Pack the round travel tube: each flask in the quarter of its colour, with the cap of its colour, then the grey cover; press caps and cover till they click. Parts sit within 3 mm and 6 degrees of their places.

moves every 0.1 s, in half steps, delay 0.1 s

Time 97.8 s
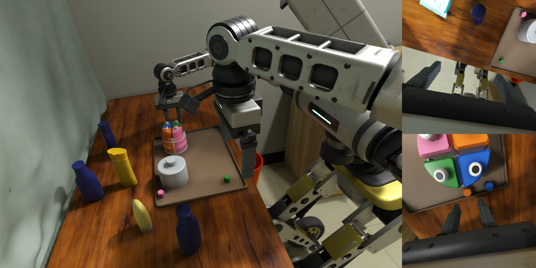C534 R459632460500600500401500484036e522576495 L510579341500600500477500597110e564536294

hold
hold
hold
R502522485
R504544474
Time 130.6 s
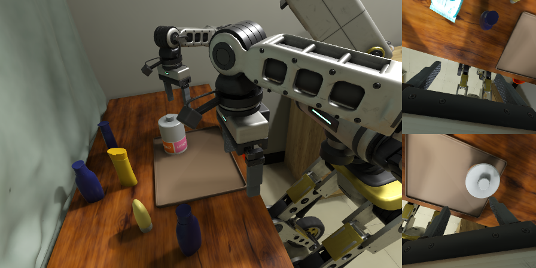C534 R471595434500600501431500572080e519559484 L511579331500600500477500597110e567539288

hold
hold
hold
hold
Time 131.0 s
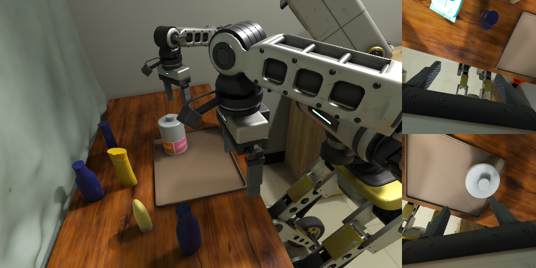C534 R471595434500600501431500572080e519559484 L511579331500600500477500597110e567539288

done
